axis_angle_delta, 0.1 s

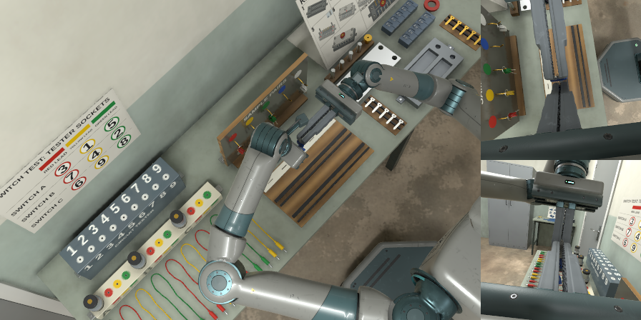R 568 49 355, 0 100 0, 100 0 0, 6. L 567 79 315, 0 -36 -93, -100 0 0, 1. Base. Camera 185 508 1813, 30 -19 -94, -71 -70 -8

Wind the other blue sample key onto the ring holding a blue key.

right position: 0.0 0.0 0.0; rotation: 0.99 -0.02 -0.16 0.1; gripper: 0.0
left position: 0.0 0.1 -0.6; rotation: -1.00 0.00 0.00 19.9; gripper: 0.0
base: 0.0 0.0 0.0
